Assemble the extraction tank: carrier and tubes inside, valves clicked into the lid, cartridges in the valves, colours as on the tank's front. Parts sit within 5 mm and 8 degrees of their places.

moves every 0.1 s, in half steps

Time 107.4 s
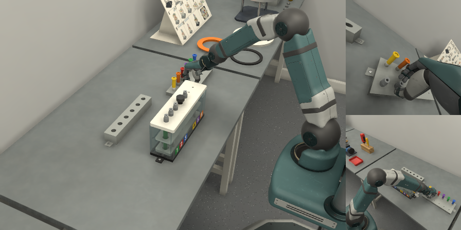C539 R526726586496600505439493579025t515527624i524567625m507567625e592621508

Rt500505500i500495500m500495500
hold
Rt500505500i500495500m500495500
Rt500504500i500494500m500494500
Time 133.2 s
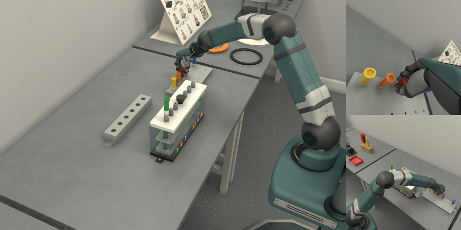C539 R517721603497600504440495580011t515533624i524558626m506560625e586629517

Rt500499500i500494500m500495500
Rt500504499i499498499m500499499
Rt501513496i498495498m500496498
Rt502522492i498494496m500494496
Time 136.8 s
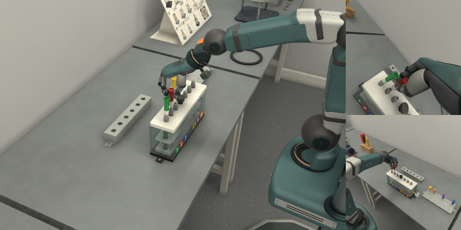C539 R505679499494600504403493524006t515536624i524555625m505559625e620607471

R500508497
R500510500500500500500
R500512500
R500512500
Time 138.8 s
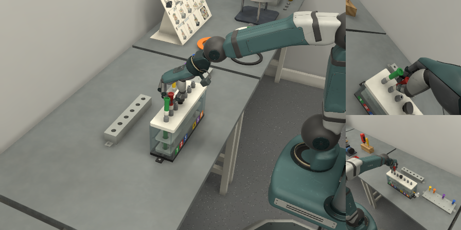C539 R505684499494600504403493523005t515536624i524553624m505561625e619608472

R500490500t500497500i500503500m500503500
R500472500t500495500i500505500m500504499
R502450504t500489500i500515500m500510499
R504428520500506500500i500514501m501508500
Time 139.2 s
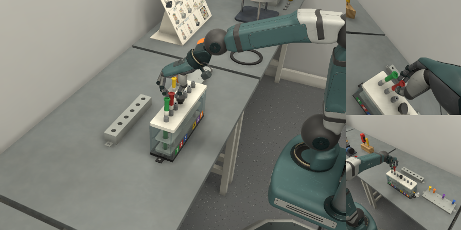C539 R505677500494600504403493524022t515528624i524563624m505568624e620608471

R507422541500510500500t500494501i500509501m501503501
R512446570500518500500i500503501
R519478595500524500500
R522506611500526500500t501500500
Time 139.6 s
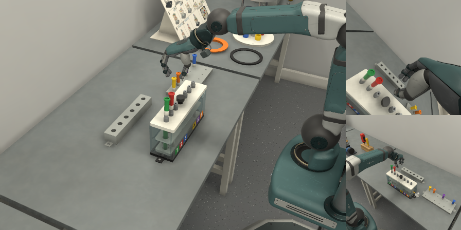C539 R508668515494600504407493537029t514525625i524569625m506569625e621608471

R522520614500526500500
R523526615500526500500
R525526616500526500500
R525526616501524499500
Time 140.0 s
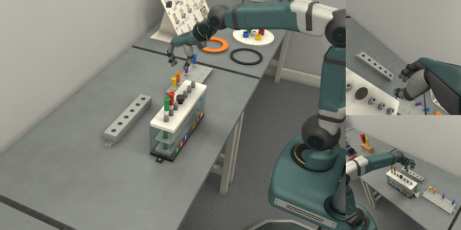C539 R512672538495600504416493554029t515525624i524569625m506569625e615608475

R524526618501522499500
R524528618500522500500
R525526616500522500500
R526526615500522500500
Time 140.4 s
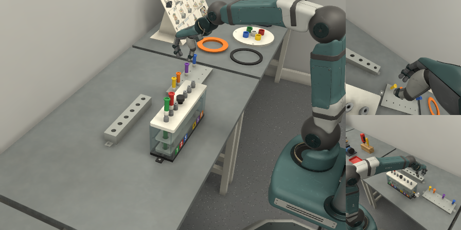C539 R517677561496600505426494567029t515525624i524569625m506569625e607609483

R526528615500520500500
R525528616500520500500
R525526616501518501500
R526526615501518501500
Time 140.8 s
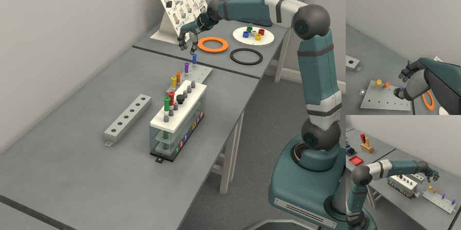C539 R521683585497600505436494576029t515525624i524569625m506569625e600613494

R525526613500516500500
R525528613500516500500
R525528613501516501500
R525528613501514501500
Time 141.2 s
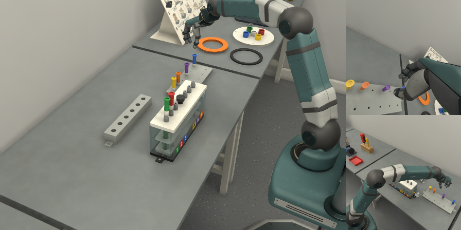C539 R525687605497600504444495583029t515525624i524569625m506569625e595621509

R525534611500512500500
R521550602500512500500
R518566588501510501500
R515586567501506501500
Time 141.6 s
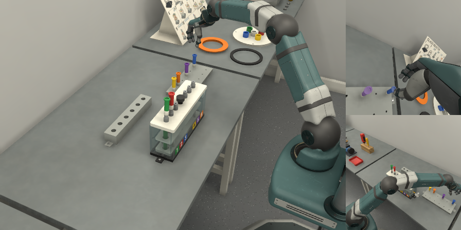C539 R530699628498600504452495588029t515525624i524569625m506569625e591633524

R511600545503504500500
R507594522
R503578508
R501556501
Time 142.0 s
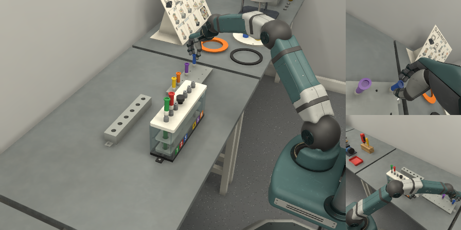C539 R531718632498600505453495588029t515525624i524569625m506569625e589641531

R500536500
R499516499
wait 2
R500500500
Rt500505500i500495500m500495500
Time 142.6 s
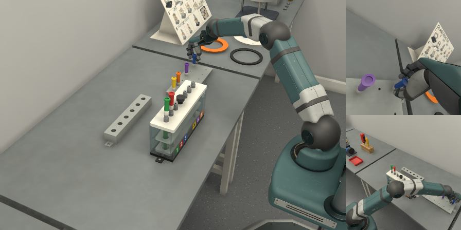C539 R531721632498600505453495588029t515525624i524569625m506569625e588642532

hold
Rt500505500i500494500m500494500
Rt500505500i500494500m500494500
Ri500494500m500495500
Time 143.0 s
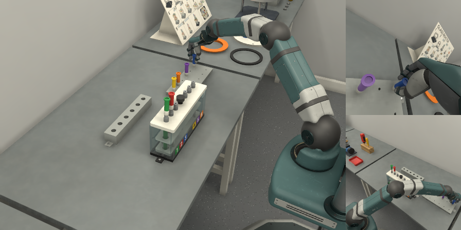C539 R531721632498600505453495588017t515530624i524562626m506562626e588642532

Rt500504500i500494500m500494500
Rt500505500i500494500m500494500
Rt499500500i500494500m500499500
Ri500493500m500500499
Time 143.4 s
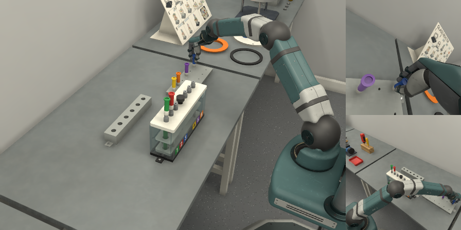C539 R531721632498600505453494588009t515532625i524556626m506558626e588642532

Rt500510497i499496498m500495497
Rt502518494i498495497m500491496
Rt503518494
R500496500i498495498m499491497
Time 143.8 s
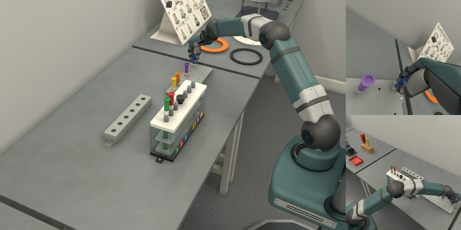C539 R531721632498600505453495588007t515534624i524554625m507558626e588642532

R500478500t501515495i498493497m499490496
R500456494
R496434478500498500500
R492422458500496500500
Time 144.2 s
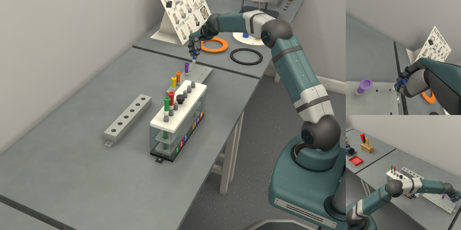C539 R531713631498600505453495588006t517534624i524554625m506557626e589638529

R488426436500494500500
R487440416499492499500
R482452403499490499500t500516495
R480462399500488500500t500518494i498492497m499490495
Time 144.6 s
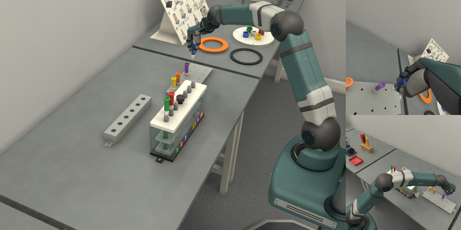C539 R528700614497600505447494585006t517534624i524554625m506557626e593626516

R480470396500488500500t500520493i498491497m499489495
R480472396499488499500t500521492i498490496
R479470395499486499500m500488494
R479470395499486499500i497491496
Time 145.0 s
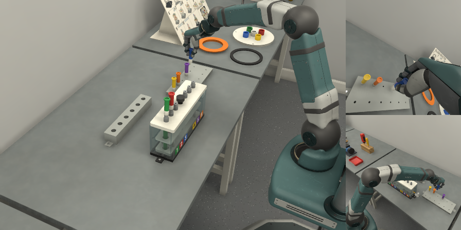C539 R524693593497600505440494579005t517535624i525553625m506557626e597617502

R479472395499484499500
R479472395499484499500
R479472395499484499500
R479472395500484500500
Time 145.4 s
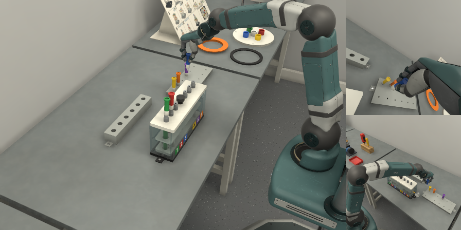C539 R521688574497600505432494573005t516535624i524554625m507557626e603611489

R477470394500482500500
R477470394499480499500
R477470394499480499500
R477472394497480500500
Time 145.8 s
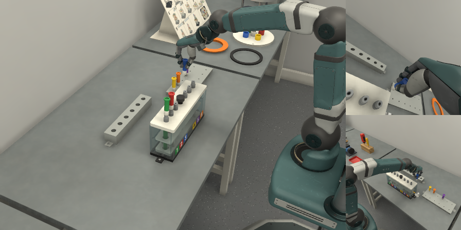C539 R516681549496600504421494561005t516535624i524554625m507557626e611608479

R478472392497480500500
R478470392500478500500
R478472392500476500500
R476476392500476500500
